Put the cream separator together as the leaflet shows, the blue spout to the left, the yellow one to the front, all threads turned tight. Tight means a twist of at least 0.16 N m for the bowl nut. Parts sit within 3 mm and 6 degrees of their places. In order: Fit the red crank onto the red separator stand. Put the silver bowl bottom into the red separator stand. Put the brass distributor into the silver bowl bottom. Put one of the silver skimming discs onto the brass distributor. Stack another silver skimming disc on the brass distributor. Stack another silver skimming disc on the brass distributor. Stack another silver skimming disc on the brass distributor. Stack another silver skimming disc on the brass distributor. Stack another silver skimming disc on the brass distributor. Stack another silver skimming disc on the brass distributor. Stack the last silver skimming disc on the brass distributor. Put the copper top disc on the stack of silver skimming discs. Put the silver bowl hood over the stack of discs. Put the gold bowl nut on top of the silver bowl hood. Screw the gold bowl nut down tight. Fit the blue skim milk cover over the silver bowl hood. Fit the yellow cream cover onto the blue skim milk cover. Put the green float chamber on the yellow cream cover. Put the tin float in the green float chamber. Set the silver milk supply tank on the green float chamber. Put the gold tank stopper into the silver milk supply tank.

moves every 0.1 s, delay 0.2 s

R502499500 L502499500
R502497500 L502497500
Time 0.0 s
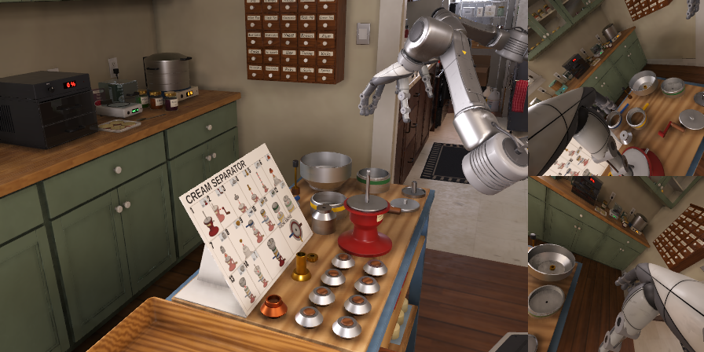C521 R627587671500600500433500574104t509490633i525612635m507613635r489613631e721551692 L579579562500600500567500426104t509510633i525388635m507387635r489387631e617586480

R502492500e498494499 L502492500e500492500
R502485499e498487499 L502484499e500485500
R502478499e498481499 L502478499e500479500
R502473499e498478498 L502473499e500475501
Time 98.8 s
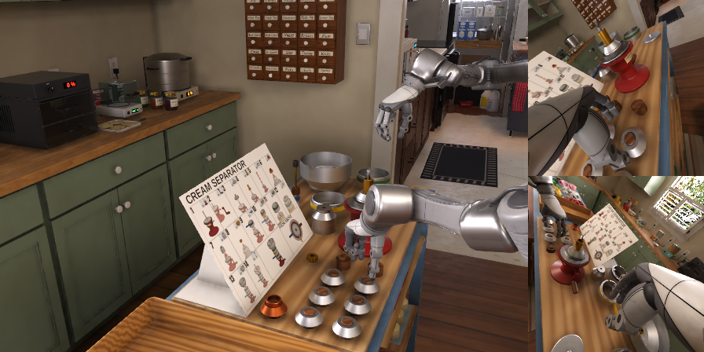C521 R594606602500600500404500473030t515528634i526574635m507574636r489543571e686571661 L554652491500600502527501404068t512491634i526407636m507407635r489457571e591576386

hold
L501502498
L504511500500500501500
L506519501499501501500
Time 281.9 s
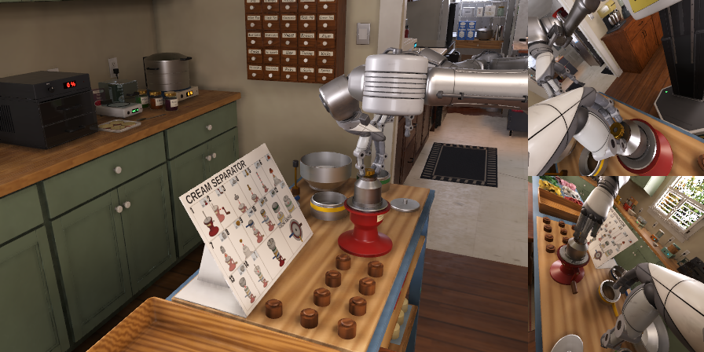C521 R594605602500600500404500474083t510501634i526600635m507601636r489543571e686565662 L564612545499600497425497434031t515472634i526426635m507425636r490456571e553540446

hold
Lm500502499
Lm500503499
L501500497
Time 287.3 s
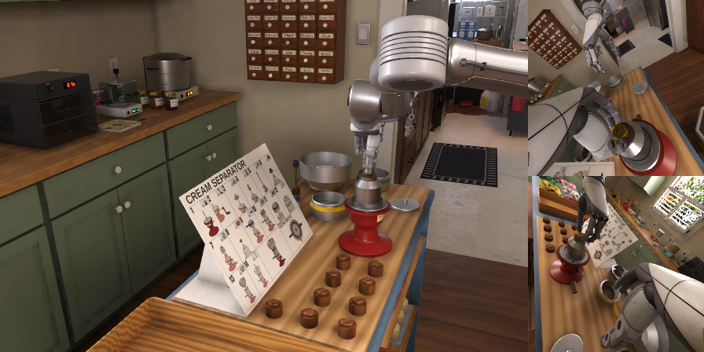C521 R594605602500600500404500474083t510501634i526600635m507601636r489543571e686565662 L565611546500600498487498401030t515472634i526426635m507426635r489457571e557529437

L500501500501449501500
L501500501501445501500
L501500501501443501500e489519556
L501500500500443501500
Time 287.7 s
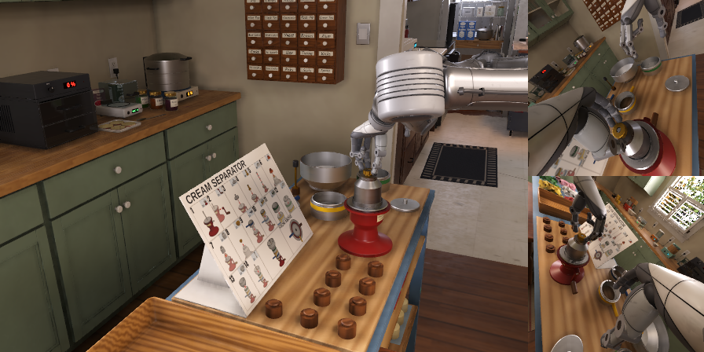C521 R594605602500600500404500474083t510501634i526600635m507601636r489543571e686565662 L565611546501600499548498412030t515472634i526426635m507426635r489457571e555541436

L501501499499445502500
L501500499499462502500
Le499500535
L500500498499497501500
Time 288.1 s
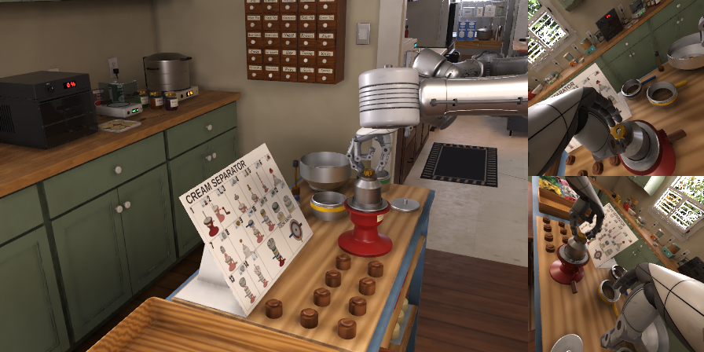C521 R594605602500600500404500474083t510501634i526600635m507601636r489543571e685565662 L565611546502600501596499474030t515472634i526426635m507426635r489457571e552549455

hold
hold
hold
hold
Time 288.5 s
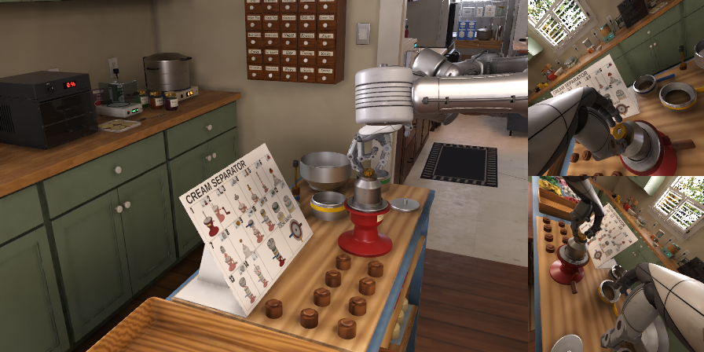C521 R594605602500600500404500474083t510501634i526600635m507601636r489543571e685565662 L565611546500600500599500488030t515472634i526426635m507426635r489457571e552548460

L500501500
L500501499
hold
hold
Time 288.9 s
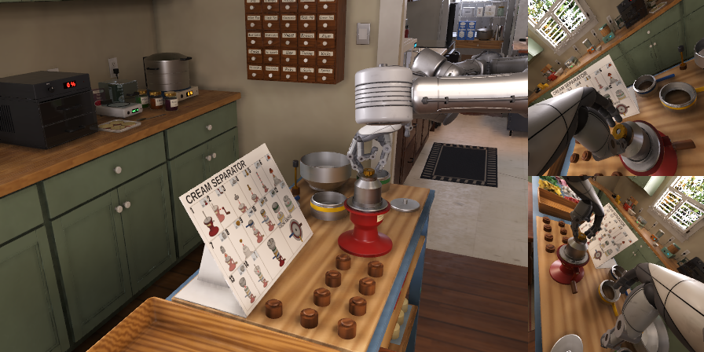C521 R594605602500600500404500474083t510501634i526600635m507601636r489543571e686565662 L565611547500600500599500488030t515472634i526426635m507426635r489457571e552548460

hold
Lt500499500i500501500m500503500
Lt500497500i500504500m500505500
hold
Li500504500m500505500
Lt500498501i500504501m499500500
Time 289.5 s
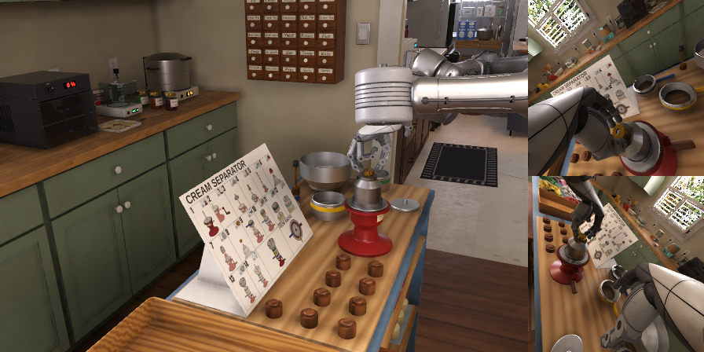C521 R594605602500600500404500474083t510501634i526600635m507601636r489543571e685565662 L565611547500600500599500488027t515471634i526427635m507428635r489457571e552548460

Lt500497501
Lt500497499i499501499m500503498r500500499
Lt500491497i499503498m500507498r500500497
Lt500492497m500506498
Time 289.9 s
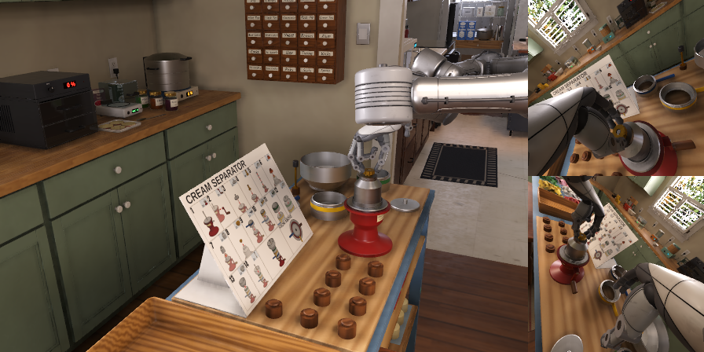C521 R594605602500600500404500474083t510501634i526600635m507601636r489543571e685565662 L565611547500600500599500488023t515470635i526431636m506429636r489457571e552548460

Lt500491497i499504498m500506498r500500497
L500501498500508500500t500491498i499504499r500500497
L500501497500531500500t500490498i499505499m500506498r500500497
L500502495500551500500t500490498r500500497e501492457
